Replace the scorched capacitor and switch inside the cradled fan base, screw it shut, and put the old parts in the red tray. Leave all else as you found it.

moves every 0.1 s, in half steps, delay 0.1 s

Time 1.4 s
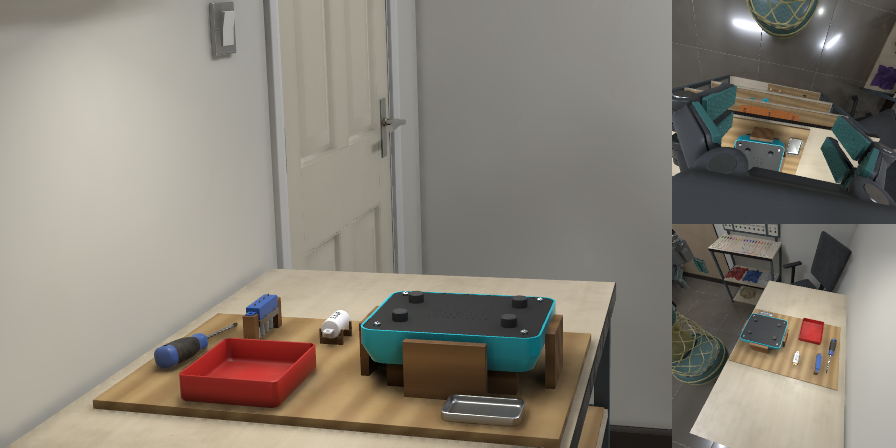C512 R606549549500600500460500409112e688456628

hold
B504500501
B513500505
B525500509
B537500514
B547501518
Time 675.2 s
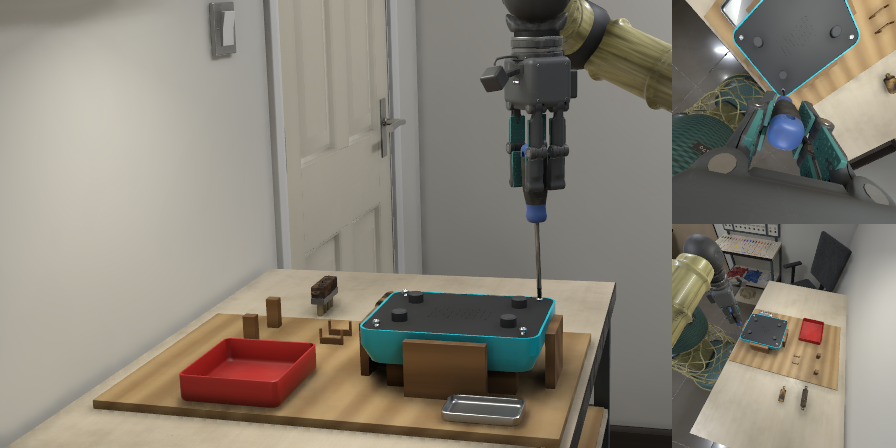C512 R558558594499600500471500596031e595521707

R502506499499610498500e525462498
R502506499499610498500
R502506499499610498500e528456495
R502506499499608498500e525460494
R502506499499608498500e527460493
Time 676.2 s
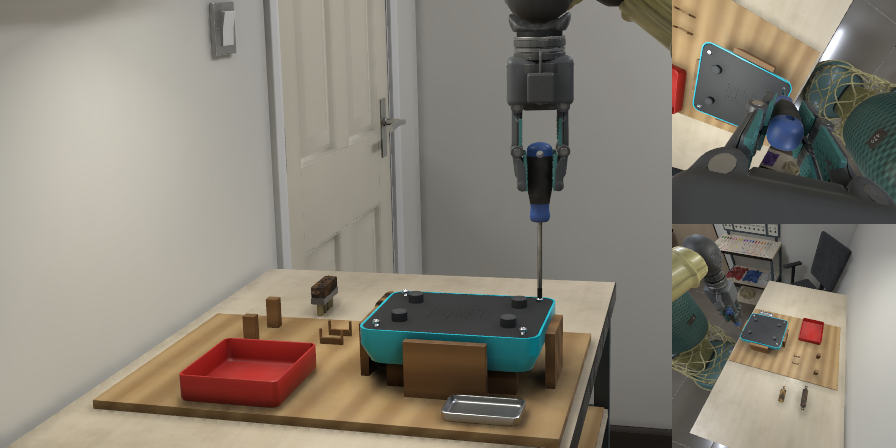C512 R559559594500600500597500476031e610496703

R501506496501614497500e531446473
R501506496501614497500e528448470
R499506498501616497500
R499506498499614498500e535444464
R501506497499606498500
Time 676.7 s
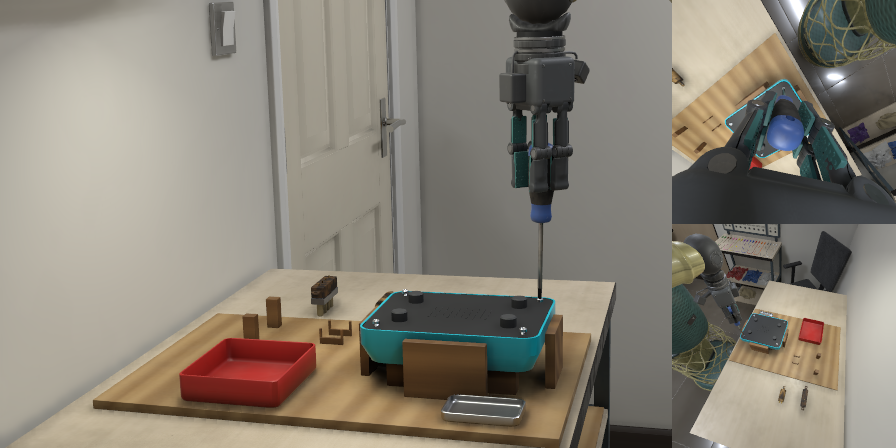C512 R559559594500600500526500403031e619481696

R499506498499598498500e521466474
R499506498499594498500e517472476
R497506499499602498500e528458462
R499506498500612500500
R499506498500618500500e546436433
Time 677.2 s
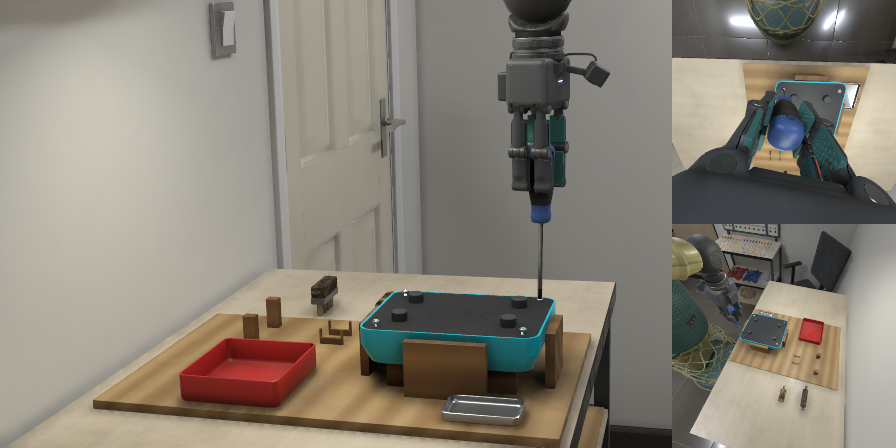C512 R559559594500600499437500423031e627469687

R499506498502620499500e544438429
R498506501500620500500
R499506503502612499500e546442414
R501506502502570499500
R501506502502526499500
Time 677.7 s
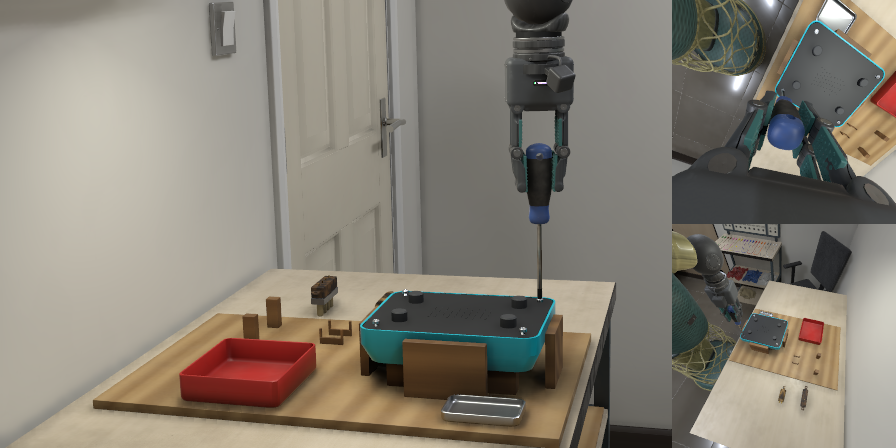C512 R559559593499600499401500516031e640453668

R499506503
hold
R500504500
R500492500
R500482500502492499500
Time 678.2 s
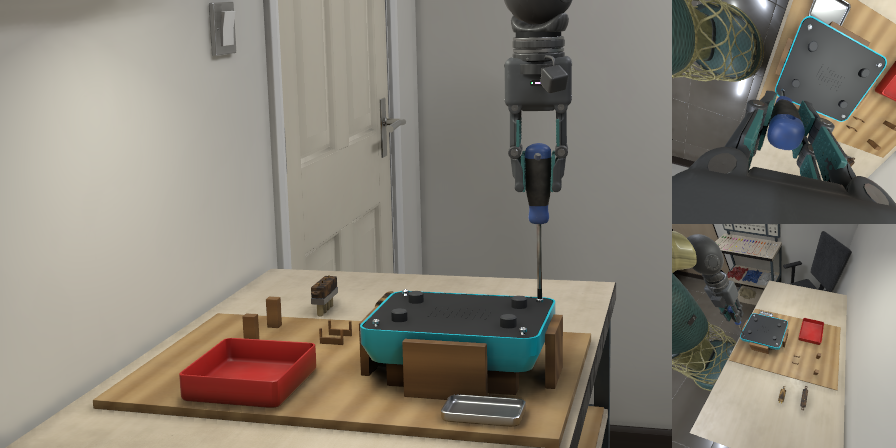C512 R559559593499600499402500521031e642452665

R500484500502450499500e483522537
R500492500500406500500e458546572
R498498501500388500500e449560584
R498498501500384500500
R501498497500380500500e449568569
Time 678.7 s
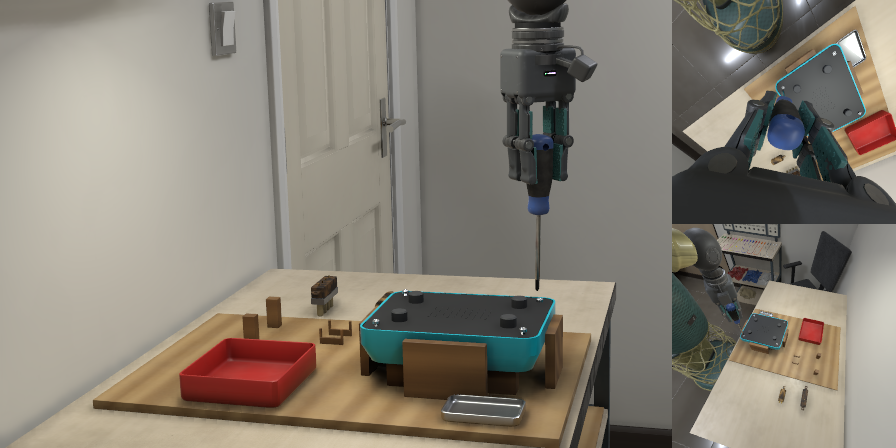C512 R559556594500600500411500454031e636459677

R501498497500380500500e447568565
R498500501500384500500
R498498501500384500500e454562546
R501498497500384500500
R499498498500386500500e459560534
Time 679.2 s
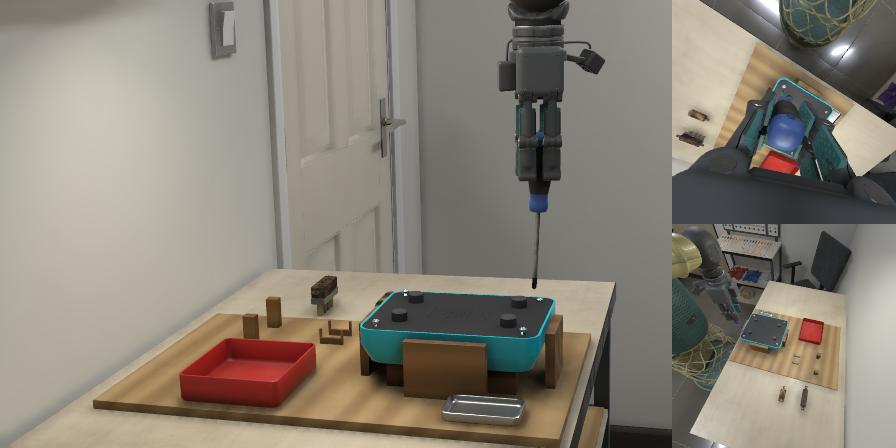C512 R559555594499600500503500400031e623477693

R500498500500388500500
R500498500500388500500e462556527
R501498497500386500500
R499500498500388500500e462554520
R500498500500388500500
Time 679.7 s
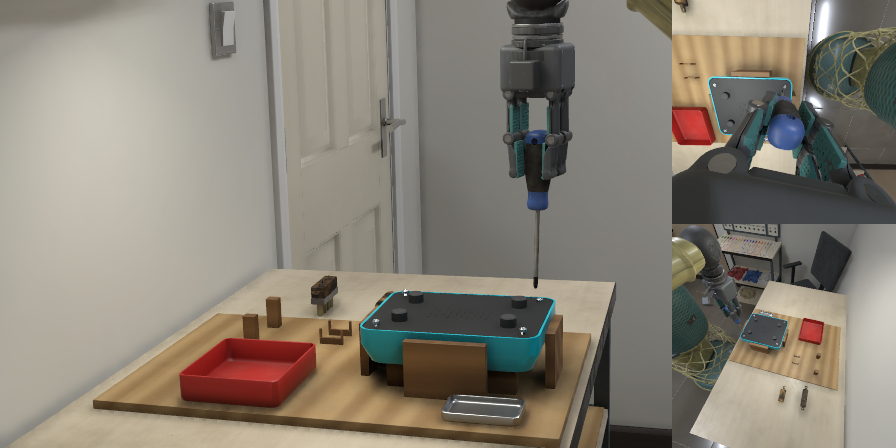C512 R559555594500600500589500454031e613492701

R500498500500392500500e467552515
R499498498500394500500
R499498498500392500500e468548510
R500498500500392500500
R500498500501392502500e471548507
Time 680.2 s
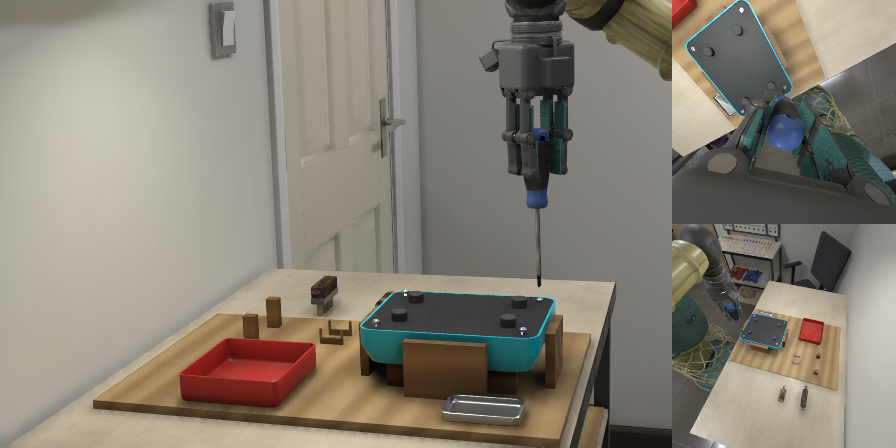C512 R559554594500600500585500552031e603505705

R500498500501394502500
R499498498500392500500e470548503
R499498498500392500500
R500498500500394500500e471546501
R500498500500394500500
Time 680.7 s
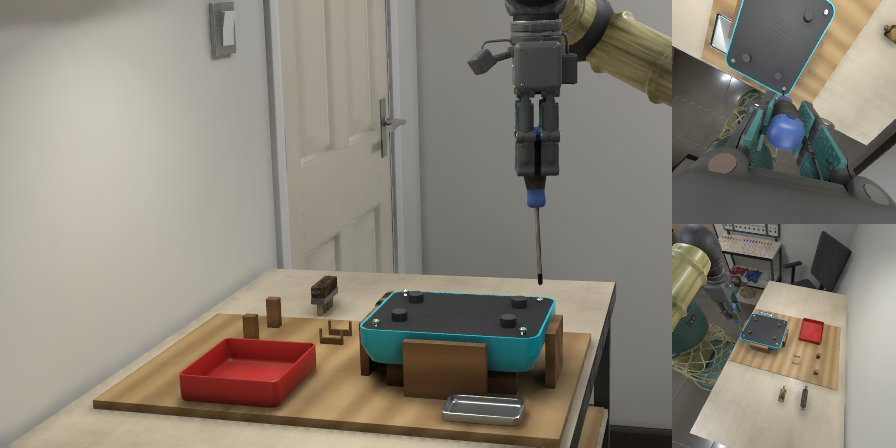C512 R558553594500600500501500600031e596518706

R500500500500424500500e480534498
R499500498500466500500
hold
hold
R499506498e504492501
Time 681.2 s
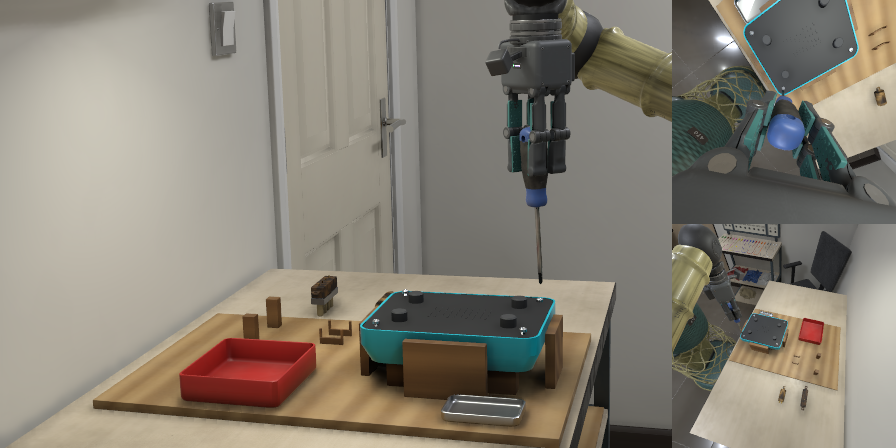C512 R558553594500600500458500591031e592525706

R497514499e509488503
R499518498e511484503
R500518500e509488503
R500514500e506496504
R500512500
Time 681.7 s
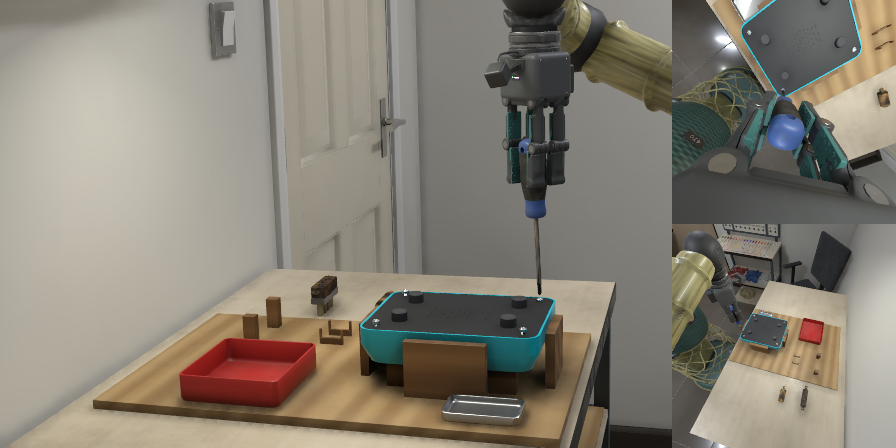C512 R558557594500600500458500591031e594522706

R500510500
R499506498500508500500
R502506499500546500500
R500506500500586500500e521468501
R503506501500604500500
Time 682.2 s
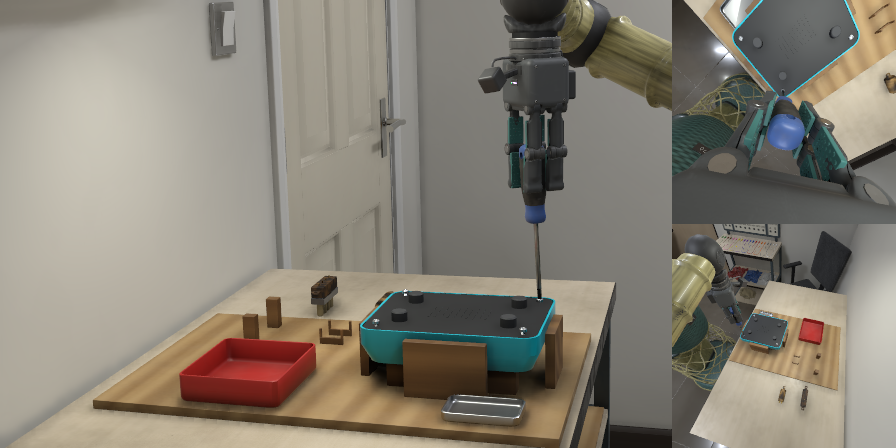C512 R558559594499600500480500598031e595520707

R501506502499608498500e525462500
R503506501499608498500
R502506499499608498500e526460496
R504506499499610498500
R504506499499610498500e527458493
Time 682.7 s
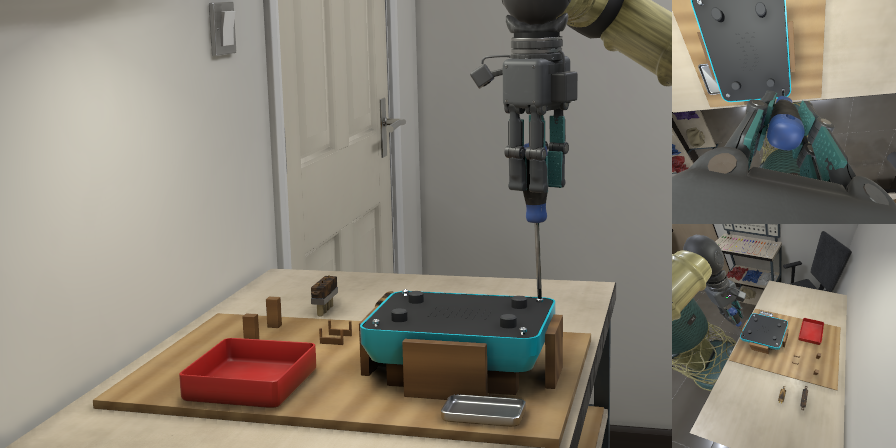C512 R559559595500600500572500570031e602508706

R504506499500610500500
R501506497500608500500e527456487
R501506497499608498500
R501506496499610498500e529454484
R501506496500614500500
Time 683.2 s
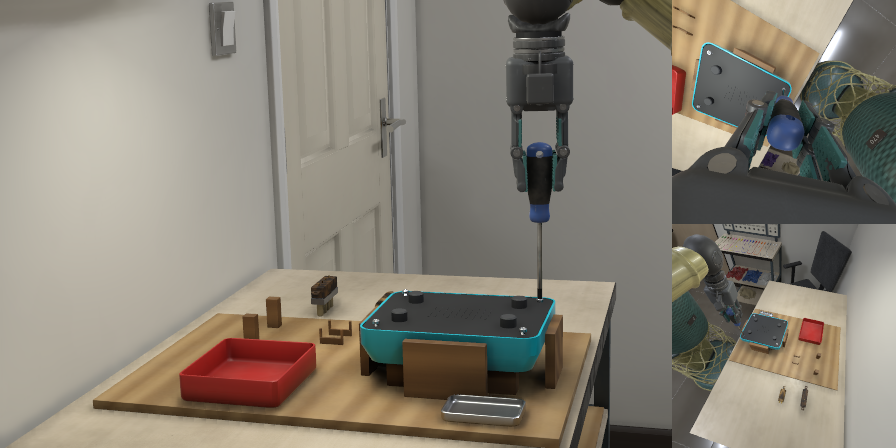C512 R559559595500600500599500486031e610495703

R501504496500614500500e532446475
R501504496500614500500
R501504497499614498500e534446468
R499504498499614498500
R499504498499608498500e531452465
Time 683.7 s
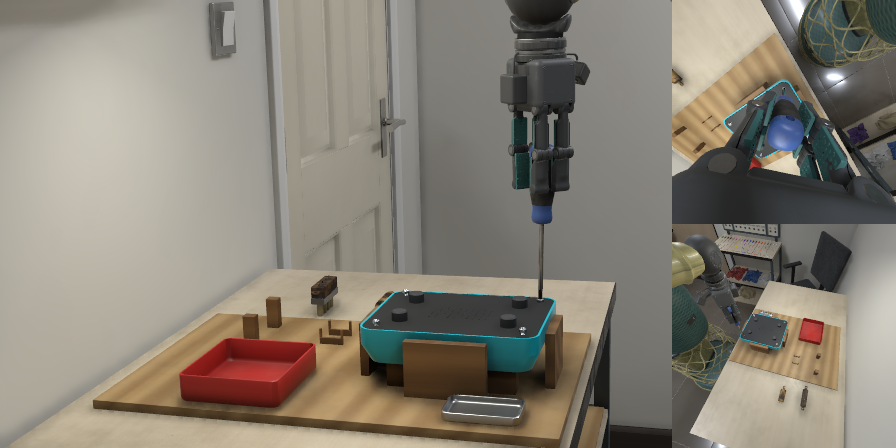C512 R560559594500600500526500404031e619481695

R499504496500598500500e521466472
R499504496500590500500e521468472
R499504498500572500500
R499500498500496500500
hold
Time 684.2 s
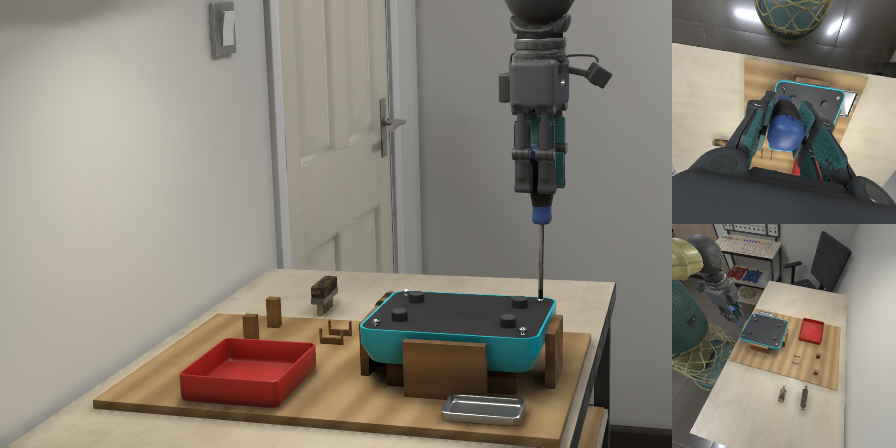C512 R559559593500600500456500410031e626470687

hold
hold
hold
R499500498500510500500e500498500
R500502500500518500500e503496497
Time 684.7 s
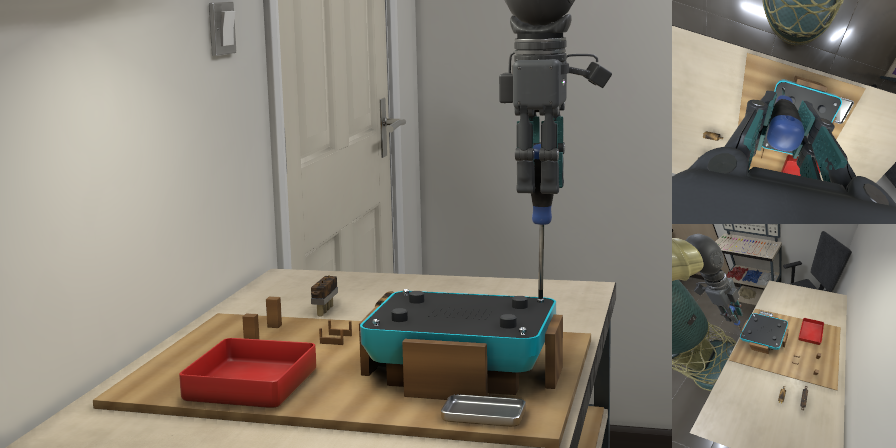C512 R559559593500600501466500406031e625471688

R500502500500520500500
R500502500500520500500
R500502500500520500500
R500502500500522500500
R500500500500500500500
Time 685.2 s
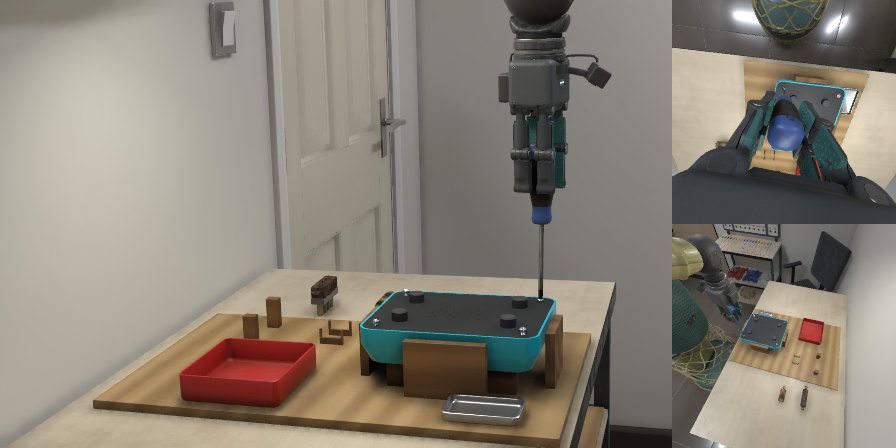C512 R559559593500600500452500412031e627469687

hold
hold
hold
hold
R499498498
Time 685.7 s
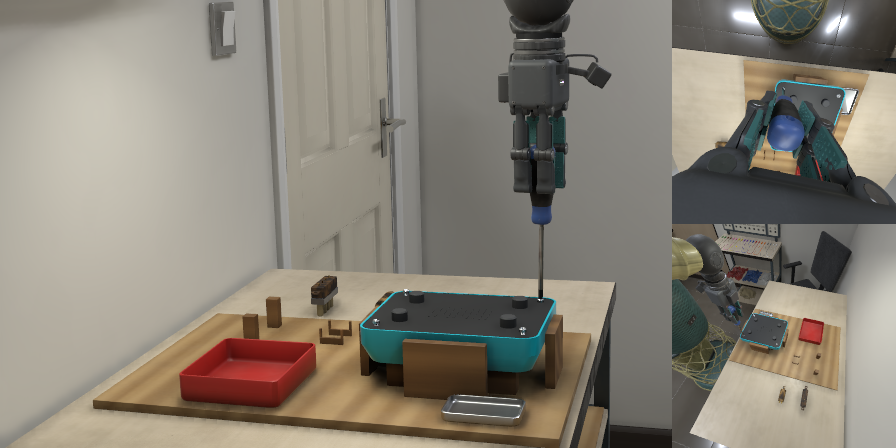C512 R559559593500600500452500412031e627469686

R500496500
R500488500
R500482500
R501486497
hold
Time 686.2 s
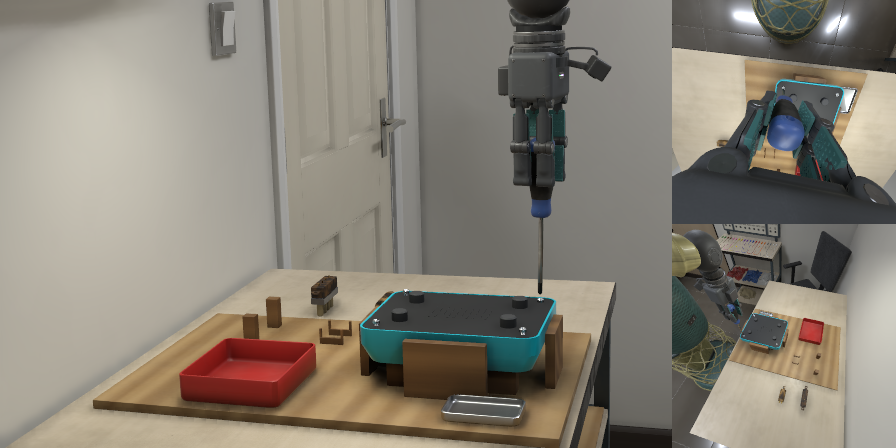C512 R559557593500600500452500412031e628469686

hold
hold
R500492500e499504504
R499484498500492500500e496506508
R497488490500454500500e478522516
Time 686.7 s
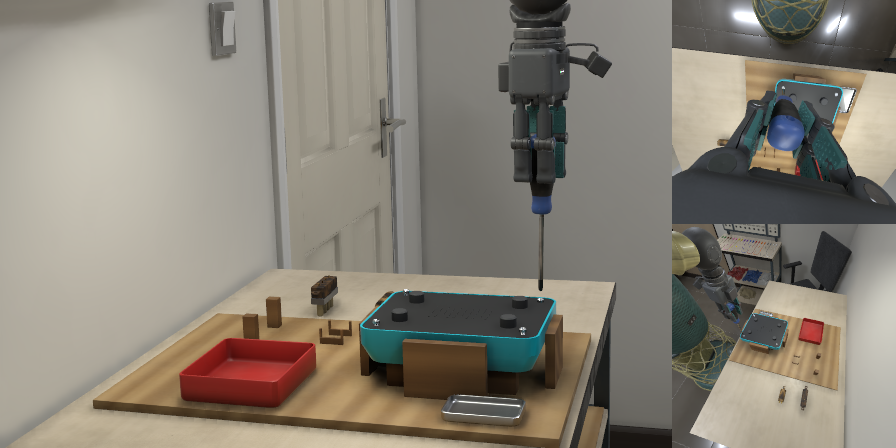C512 R559555593500600500453500412031e628469686

R496496482500412500500e455540523
R493500477500394500500e444550522
R491498473500392500500e440550517
R493498471500390500500e440550511
R490498470500390500500e439548507
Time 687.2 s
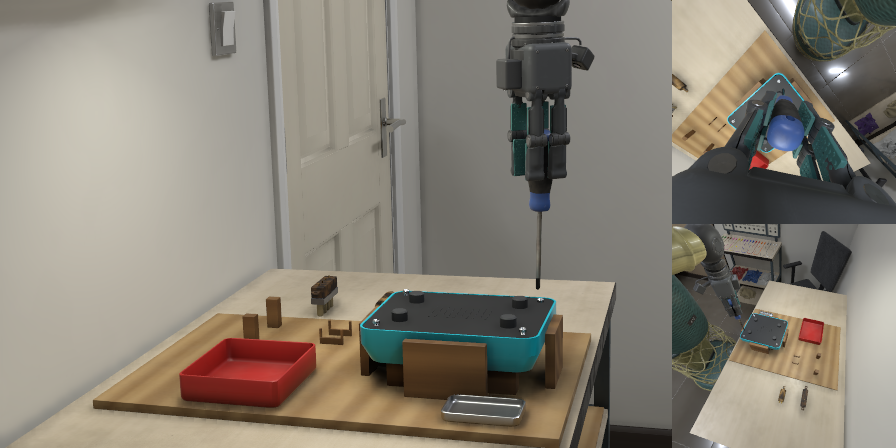C512 R558554588500600500535501406031e617478691

R489498472500390500500e440548504
R489498472500390500500e444548501
R491498471500390500500e442550497
R488498470500390500500e443550493
R486498471500390500500e444548491
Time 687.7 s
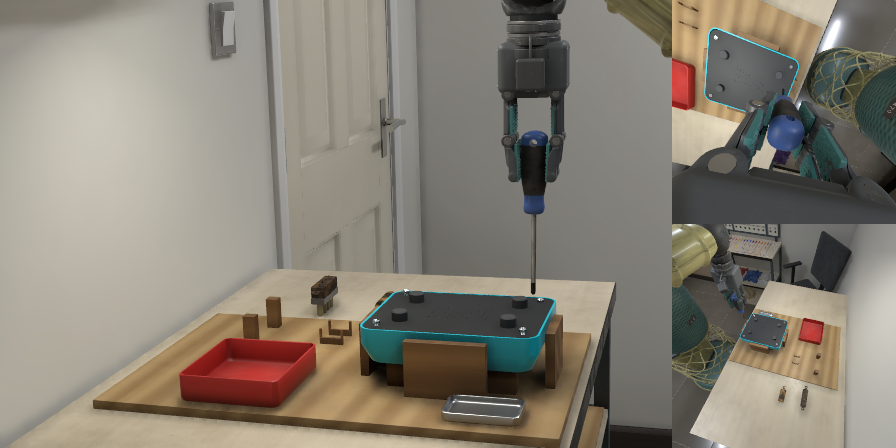C512 R555553580500600501599501483031e601492691

R488500470500390500500e445548486
R488498468500390500500e445548484
R488498468500390500500e445550480
R485498467500390500500e446550477
R487498466500390500500e450546474
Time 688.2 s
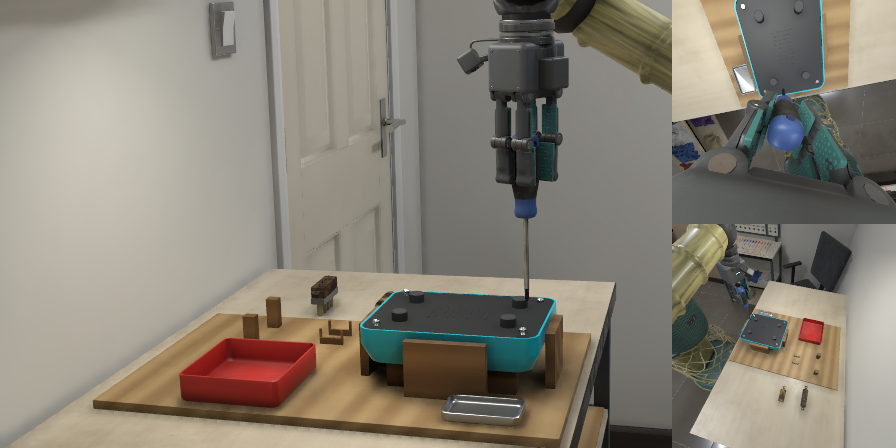C512 R552553573500600501572500569031e586505687

R489498466500390500500e451546472
R489498466500392500500e453548471
R489500466498392501500e454550469
R490498468498390501500e456548468
R492498475500390500500e461546470
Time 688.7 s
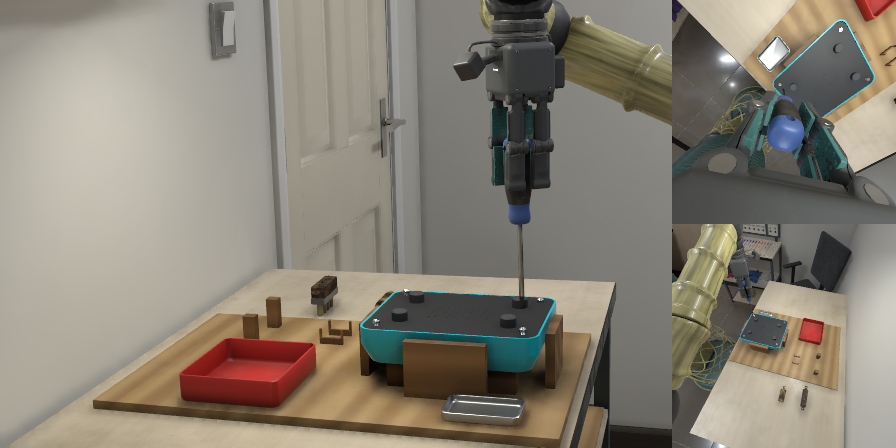C512 R548552564500600500477500597031e572518679

R496500482500396500500e467544477
R499502492500436500500e481530487
R501500497500478500500
hold
hold
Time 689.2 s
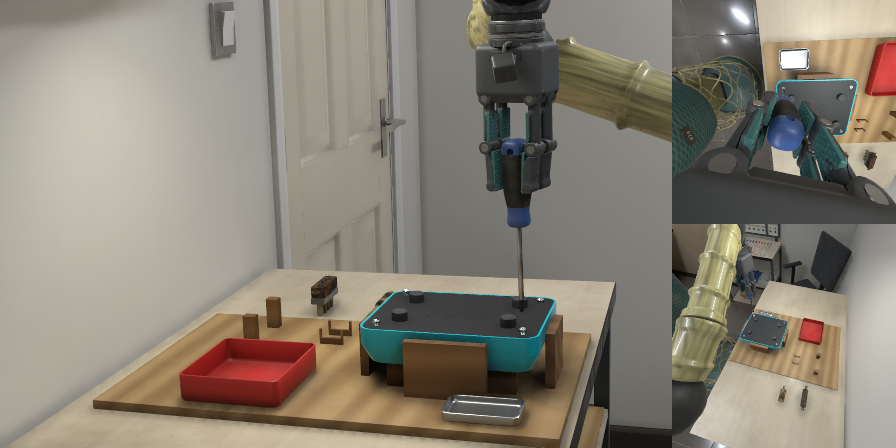C512 R547552560500600500420500560031e565527674

hold
hold
R501508502e506494506
R503518503e510490511
R504522505e513486513
R503520503e512486511
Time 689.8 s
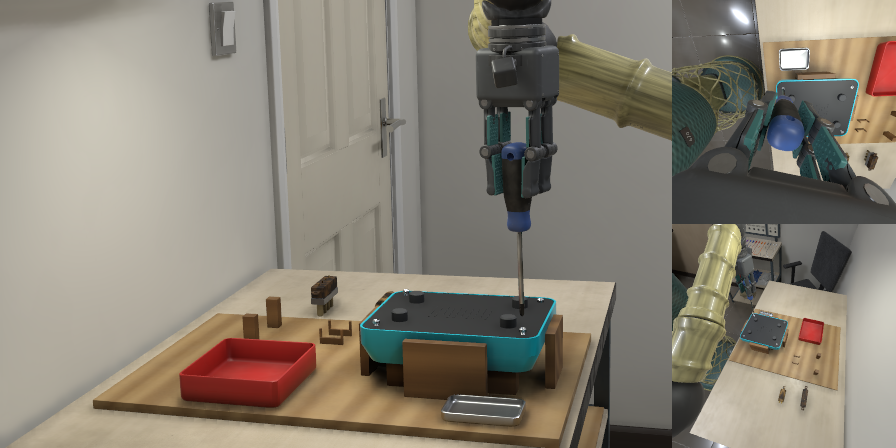C512 R547554560500600500420500560031e567526675

R501516502e506494506
R500512500
R500508500
R502506499500506500500
R502508499500544500500e509484503
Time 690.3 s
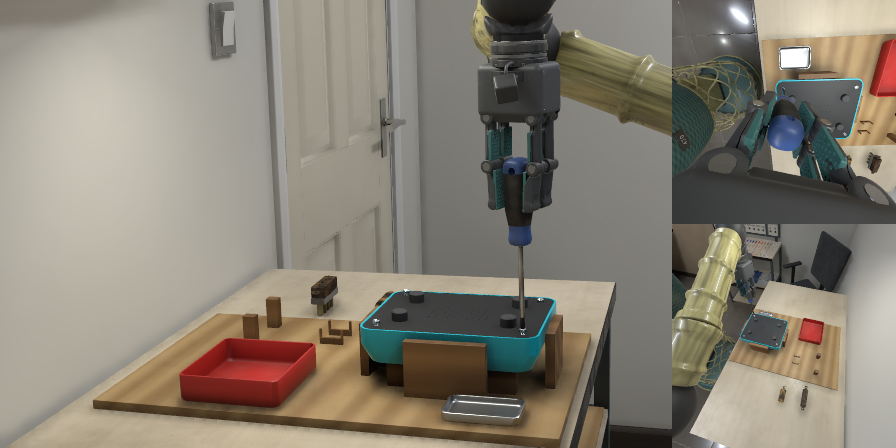C512 R547558561500600500420500560031e568524677

R500508500500586500500e518464503
R502508499499606498500e524454503
R501508497502610499500e525448500
R501508497502612499500e527448498
R501508497499610498500e527450498
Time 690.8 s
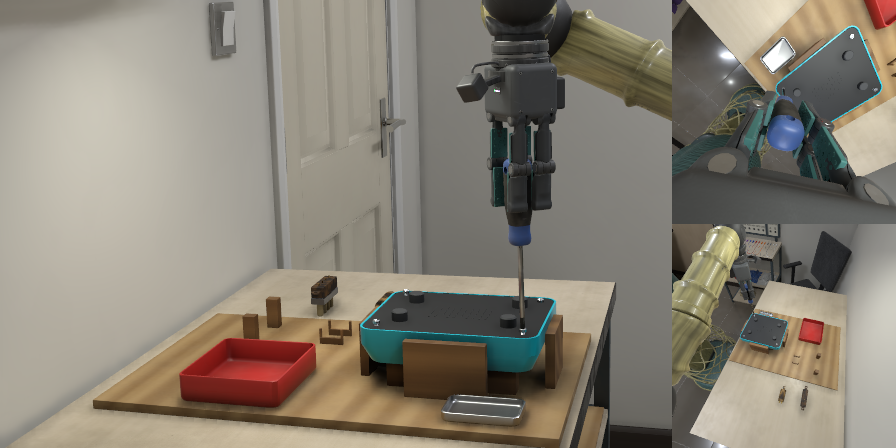C512 R548558561499600500481500598031e573514678

R501508497500608500500e528448497
R501508497500610500500e530448495
R499508498500612500500e531446492
R499508498500612500500e534444489
R499508498500610500500e536444486
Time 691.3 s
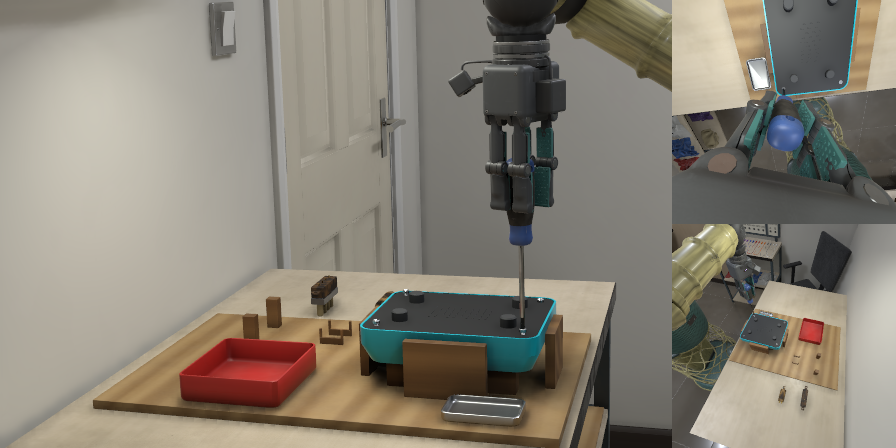C512 R548558561500600500575500567031e581499676

R499508498500614500500e539440483
R497508499500616500500e541436478
R497508499500616500500e544436473
R499508498503616501500e544436467
R499508498503616501500e547434462
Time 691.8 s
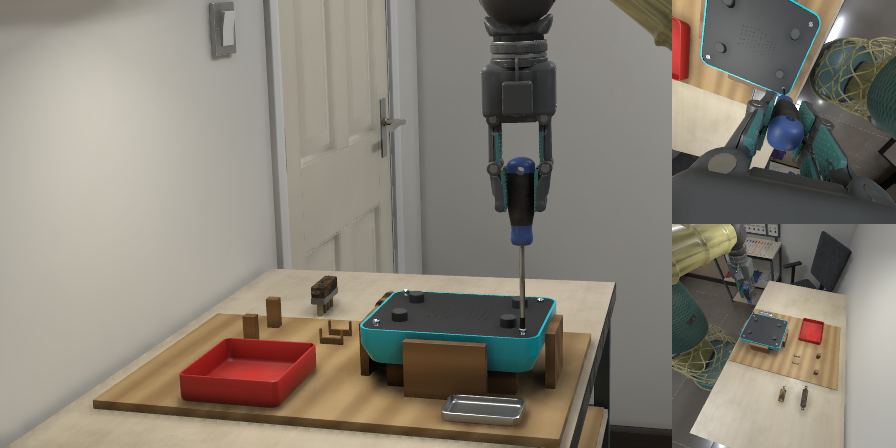C512 R548558561501600499595499468031e592483671

R500508500503618501500e549432457
R498508501502616499500e552434452
R498508501502610499500e551440448
R499506498503600501500e537456459
R499506498503594501500
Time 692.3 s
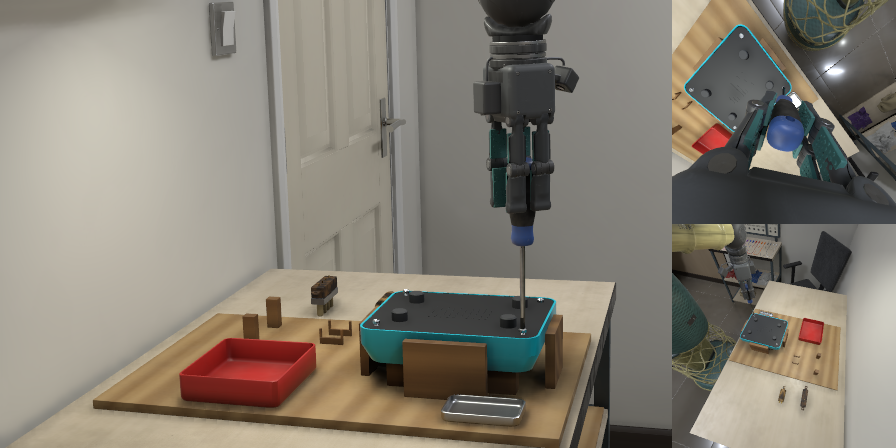C512 R548558561500600499518499402031e605467660

R498506501500600500500e544452446
R498506501500610500500e553448435
R498506501503616501500e560444420
R497506499503616501500
R498506501503616501500e566450403
